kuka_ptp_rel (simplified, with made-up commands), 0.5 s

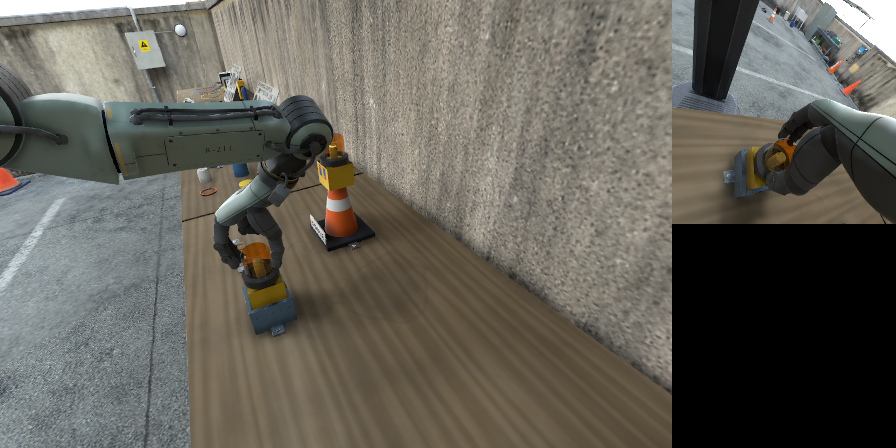R joints -17 58 23 25 -108 -136, 626 238 145, 0 0 -100, -91 43 0, 60, tips 20 16 149, 31 95 150, 8 96 150, -13 48 79. Torso joints 793. Base. Camera 699 -263 503, 14 83 -53, 97 -22 -9

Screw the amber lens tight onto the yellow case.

PTP_REL {A1 0.08, A2 -1.25, A3 2.77, A4 0.82, A5 -0.81, A6 1.96}
GRIP(48.8)
SET_thumb({thumb_x 0.1, thumb_y 4.4, thumb_z 0.0})
SET_index({index_x 0.0, index_y -6.2, index_z 0.0})
SET_middle({middle_x 0.0, middle_y -6.0, middle_z 0.0})
